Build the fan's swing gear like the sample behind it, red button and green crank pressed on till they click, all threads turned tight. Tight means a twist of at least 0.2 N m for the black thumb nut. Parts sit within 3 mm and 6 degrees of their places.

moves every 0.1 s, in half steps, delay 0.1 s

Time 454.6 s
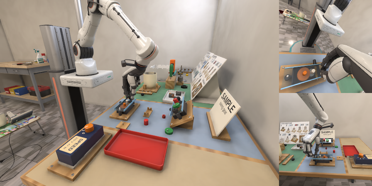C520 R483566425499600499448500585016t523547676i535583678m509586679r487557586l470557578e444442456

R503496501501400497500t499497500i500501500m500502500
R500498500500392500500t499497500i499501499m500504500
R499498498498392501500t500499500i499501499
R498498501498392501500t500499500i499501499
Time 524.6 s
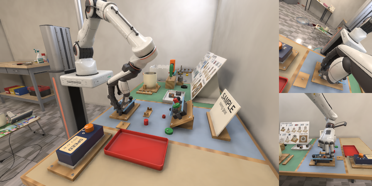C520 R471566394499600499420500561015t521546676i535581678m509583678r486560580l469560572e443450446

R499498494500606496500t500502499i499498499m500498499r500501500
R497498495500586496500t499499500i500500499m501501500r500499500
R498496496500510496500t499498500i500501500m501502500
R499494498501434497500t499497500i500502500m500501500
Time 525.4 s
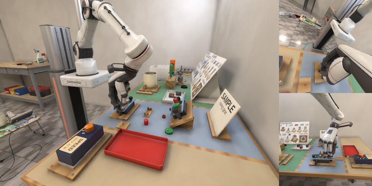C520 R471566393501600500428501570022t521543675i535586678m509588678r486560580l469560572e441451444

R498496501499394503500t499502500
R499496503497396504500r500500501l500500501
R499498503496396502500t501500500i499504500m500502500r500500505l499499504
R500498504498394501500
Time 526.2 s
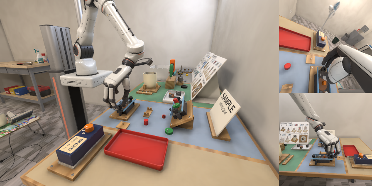C520 R471566393500600500431500428025t521544676i534590678m509590678r486559586l468558578e434429468

R497500504497400499500t499500500i500496500m500495500
R495502507500412500500t499500499i500496500m500495500
R495502504500478500500i500496501m500495500
R498500501499554498500i500496500m500500499
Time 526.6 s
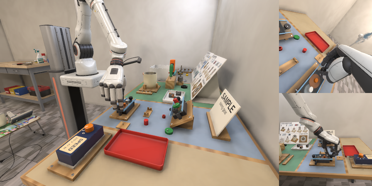C520 R471566394499600500496500400019t522543677i534584678m509584678r486558593l469556585e422422473

R503498501499592498500t500504499i499499499m500499499
R502500504500604500500t502510498i499498498m499496498r500500498l501500497
R502500504500606500500t502515497i499497498m499492497r500500496
R503500501500606500500t503515496i499495498m499491496r500500496l501501496
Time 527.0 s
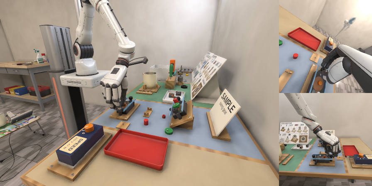C520 R471566393501600499445500417016t521545676i533582677m509583678r486558593l470556584e430426470

R502500499503604501500i499494498r500500496l501501496
R501502497503604501500m500491496r500500496
R501500497502606499500t502512497r500500496l501501497
R501500497502604499500r500501496l500501497
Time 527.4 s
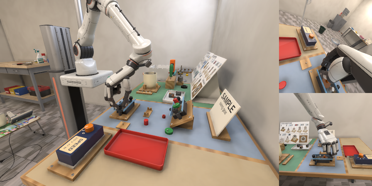C520 R471566394500600499402500481013t521548676i534582677m509583678r486558588l470557579e442438460

R501500497501604497500
R500500496501604497500i498493498m499490496r500501496l500501497
R498500496501604497500
R498500496501604497500t502509497i499494498m499491496l500501498
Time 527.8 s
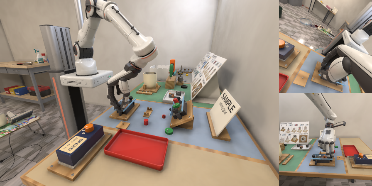C520 R471566393500600499417500556013t521548676i534582677m509583678r486558584l470558576e443449447

R498500496501604497500t501504499i500497499m500496499r499500500l500500501
R498500496500602496500t500499500i501500500m501500500r500500502
R498500496500568496500i500501500m501502500
R496498497500528496500t500498500i499502500m500502500
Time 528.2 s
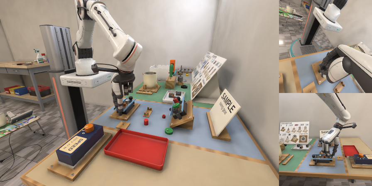C520 R471566393499600499480501598015t522548676i534583678m509584679r486558583l469558575e435452438

R499500498499506498500t500497500m500502499
Rt500496500i500503500m500503500
Rt500498500i500502499m500502499
Ri500502499
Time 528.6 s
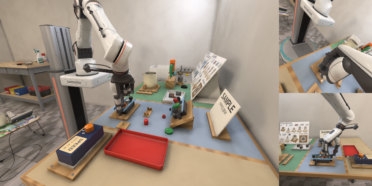C520 R471566393500600499493501600021t522545676i534587678m509588678r486558584l469558576e433451438

Rt500501500
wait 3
Ri500499500
R499496503500476500500
R499494503500434500500i499498500
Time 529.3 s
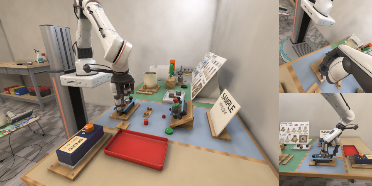C520 R471566392500600499490501600023t522544676i534589677m509589678r486558584l469558576e433451438

R502496504500406500500i500499500
R502498504498396501500m500499500
R499498503499394503500
R499498503499394503500
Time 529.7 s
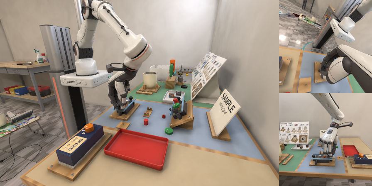C520 R471566393502600499429502571022t522545676i534588677m509589678r486558584l469558576e440451443

R500498504499396503500
R500498504497394504500
R499498503497396504500t499499500i500501500m500501500r500500501l500499501
R500498504499394503500m500502500r500499503l500499502
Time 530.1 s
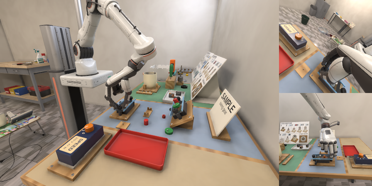C520 R471566393501600500400501500022t522545676i534587677m509589678r486558584l469558576e443442454

R500498504499396503500
R498498505498396501500
R497498504498394501500t500503501i499498501m500495500r499500508l501498507
R497498504498394501500m500495500
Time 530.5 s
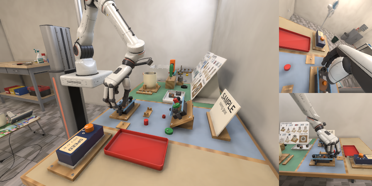C520 R471566393500600500430500429024t521544676i534588677m509590678r487557587l469557578e436431466

R497500504497398499500t500500501i500497501m500495500
R495502504497404499500t500498500i500495500m500495500
R495504507500434500500i500495500m500495500
R495502504499510498500i500494500m500495500
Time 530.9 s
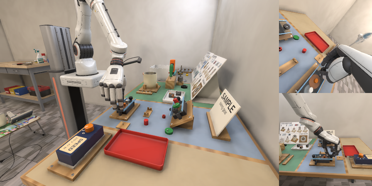C520 R471566393500600499495499400020t522543677i534584678m509584678r486557594l470555585e423422473

R500500500499574498500t499504499i500499499m500499499
R504500503500600500500t500510498i499498499m500498499r500500498l500500498
R502500504500604500500t501516496i499496498m499495497r500500496l501500496
R502500504500606500500t503516496i499494498m499492496r500500496
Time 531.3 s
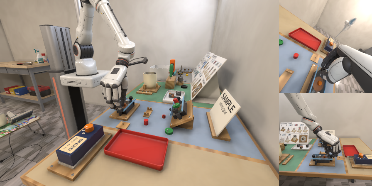C520 R471566393501600499446500416016t520545677i533581678m509584678r486557593l470555584e429425471

R501502502503606501500m499491496r500500496l501501496
R500500500503604501500t503514496i499494498m500490496r500500496l501501496
R502500499502604499500r500501496
R502500499502604499500r500501496l500501497
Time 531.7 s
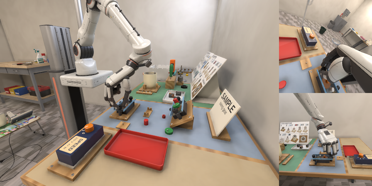C520 R471566393500600498402500479013t521547676i534581677m509583678r486557588l470556578e440436461

R501500497502604499500r500501496l500501497
R501500497501606497500
R501500497501604497500t504512497i498493498r500501496l500501497
R501500497501604497500
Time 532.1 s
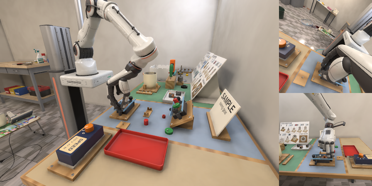C520 R471566393499600498416500555013t521548676i534581678m509584678r486558583l470557575e443448449

R500500496500604496500t502508498i499495498m499493497
R498500496500604496500t499502499i500498499m500498499r500500501l500499501
R498498496500578496500t499499500i500500499m500501500r500499502l500499502
R499496498500500496500t499498500i500501500m500501500
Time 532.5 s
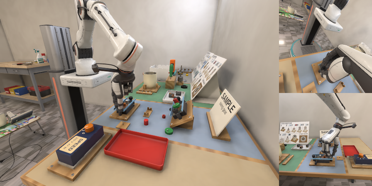C520 R471566393499600499477501597015t521548676i534582678m509585679r486559582l469558574e436452439

R500496500500430496500t500497500i500501500m500501500
R503496501500400500500t500497500i500502500m500501499l501500500
R502496499498394501500t500497500i499503499m500504499
R500498500499394503500t500499500
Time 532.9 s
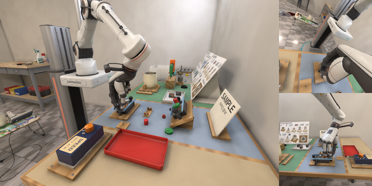C520 R471566393501600499434501575021t521545676i535586678m509588679r486558583l469557575e439452442

R499498503499394503500
R500498504499394503500
R500498504499396503500i500502501m500501500r500499503l500499502
R500498504499396503500
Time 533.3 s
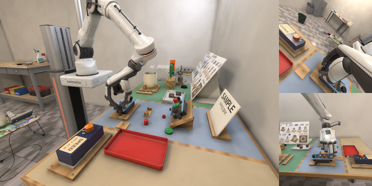C520 R471566393501600500400501506024t521544676i534587677m509590678r486558583l469557575e443443453

R500498504498394501500l500500502
R498498505498394501500r500501502l501500502
R497498504498396501500t500501501i500496500m500496500r499500508l501499508
R497498504498396501500t500503501i500495500m500495500
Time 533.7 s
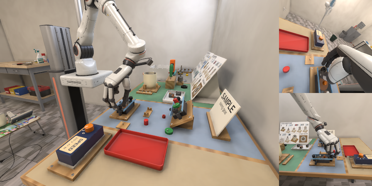C520 R471566393501600500425501434025t521544676i534589678m509591678r486557587l470556578e436431466

R497500504498396501500i500495500m500495500
R495502504497400499500t500499500i500495500m500495500
R495502504499410498500i500495500m500495500
R495502507499444498500i500495500m500495500
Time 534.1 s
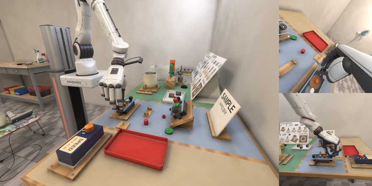C520 R471566393500600499492499400019t522543677i534583678m509584678r485557594l470555585e424423473

Ri500494500m500500499
R498500505500498500500t500508498i499497498m500497498r500500499l500500499
Rt500513497i498494497m500495497r500500496l501500496
Rt501517495i498492496m499492497
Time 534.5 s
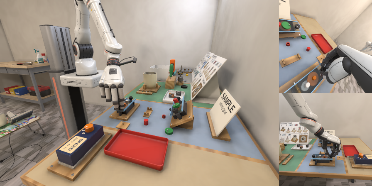C520 R471566394500600499508499400017t522544677i534582679m509583678r485557593l470555584e419421474

Rt501515496r500500496l501501496
Rr500500496l501501496
Ri498491497r500501496
Rr500501496l501501497
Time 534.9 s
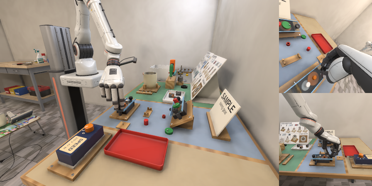C520 R471566394500600499507499400015t522546676i534582678m508583678r486557588l470556579e420421474

Rm500492497r500501496l500501497
hold
R500498500499526498500r500501496l500501497
R500498500499566498500
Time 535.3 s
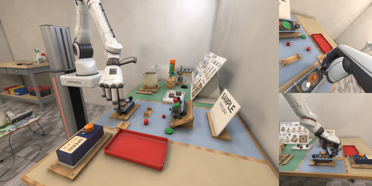C520 R471566394500600499505499400015t522546676i534582678m509583678r486558584l470557576e420421474

R500498500500592500500r500501497l500501497
R500500500501602502500r500502498l500501498
R500500500501604502500
R502498499502604499500
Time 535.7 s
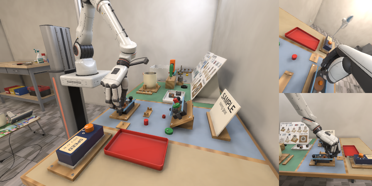C520 R471566394501600499441499419014t520546676i534580678m509583678r486559580l469559572e430426471

R502498499502604499500t504514496i498494498r499502499
R502498499503604501500
R502498499502604499500
R501498497502604499500
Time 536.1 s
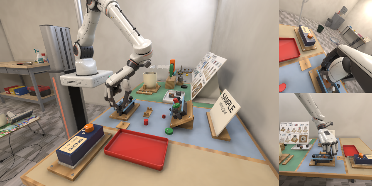C520 R471566394500600499401500485014t520547676i534581678m509583678r486561579l469559572e441437460

R501498497502604499500
R501500497501606497500i499492497m500491496
R501500497501604497500
R500498496501604497500
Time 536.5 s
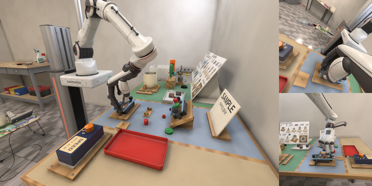C520 R471566394500600499420500559014t521547676i534582678m509584678r486561579l469559572e443449448

R498498496501604497500t502506499i499496499m499495498
R498498496498604496500t499500500i499500500m499500500
R498496496498558496500t500499500i499501500m500501500
R498494496500474496500t500498500i499502500m500502500
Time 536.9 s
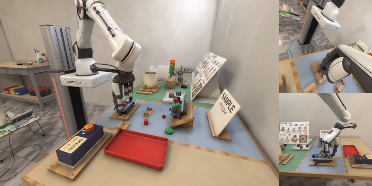C520 R471566393499600499481501598015t520547676i535583679m508585678r486561579l469559572e436452439

R500494500501416497500t500497500i500502500m500501500
R500496500500398500500t500496500i500502500m500502500
R500498500498394501500i500502499m500504500
R500498500498394501500t500499500m500503500
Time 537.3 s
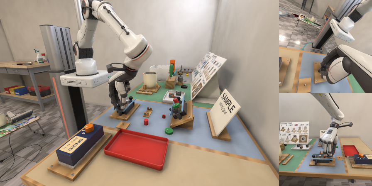C520 R471566393501600500430501571022t521544676i534587679m509587679r486561579l469559572e440451443

R499498503499394503500
R499498503497394504500r501500501l500500501
R499496503497394504500i500503500m500501499r501499502l499499502
R497498504499394503500
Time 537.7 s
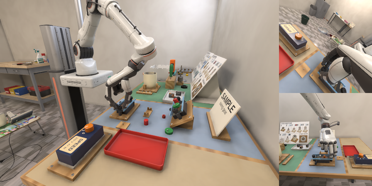C520 R471566393501600500400501500024t521543676i534588678m508590679r486561580l469559573e443443454

R497498504499396503500r500499502l500499502
R497498504498396501500r499499503l501500502
R498498501498394501500t501503501i499495500m500496500r499497512l502497511
R496498502497394499500
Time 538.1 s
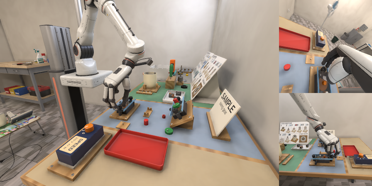C520 R471566393500600500429500429025t521544676i534590678m509591678r486559583l468558575e436431466

R497498504497398499500t501504500i500495500m500496500
R497500504497402499500t500499500i500495500m500495500
R495502504500434500500i500495500
R495500504499510498500i500495500m500495500
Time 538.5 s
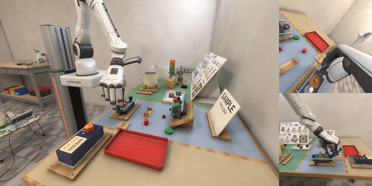C520 R471566394500600500495500400019t523544677i534584678m509585678r486557593l469555585e423422473

R500498500499574498500i500499500m500495500
R503500501500600500500m500499500
R501502502500604500500t500507499i499497499m500498499l501500499
R502502504500606500500t501513497i499494498m500496497r500501496l501501496
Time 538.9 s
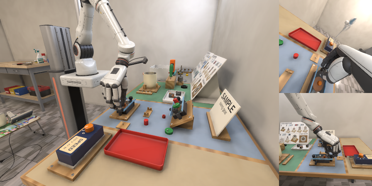C520 R471566393501600499446500416018t522543677i534582678m509583679r486557593l469555585e428425471

R501500502503606501500t502518495i499492497m500493496r500500496
R500500500503604501500t502515495m500492496r500500496l501501496
R502500499503604501500t502515496i498491498m500491497r500500496l501501496
R502500499502604499500m499491496r500501496
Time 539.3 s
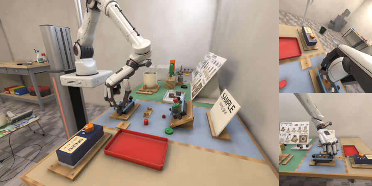C520 R471566394500600499402500479013t521547676i534581678m509583678r486557589l470556580e440436462

R501500497501604497500i498491497r500501496l500501497
R499500498501606497500t502512496m499490495r500501496l500501497
R499500498501604497500
R499500498501604497500m500490496r500501496l500501497
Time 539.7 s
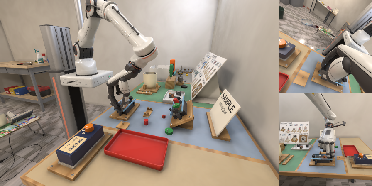C520 R471566393500600498416501554013t521548676i534581678m508583678r486558584l470558576e443448449

R499498498501606497500t501509498i498494498m500494498r500500498
R498498496500606496500t500502500i500499500m500499500r500500501l500500501
R498498496500590496500t500499500i500501500m500501500
R501498497500552496500t500499500i500501500m500501500
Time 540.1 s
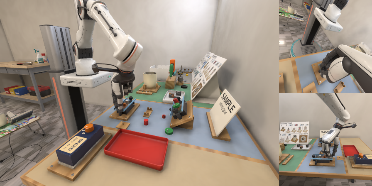C520 R471566393498600499470501595014t521547676i534581678m509584678r486558582l469558574e436452439

Rt500498500i500502500m500501500
Rt500497500i500502500m500502500
Rt500495500i499507499m500505499r500499503l500499502
Rt500498500i499508499m500505499r500501505
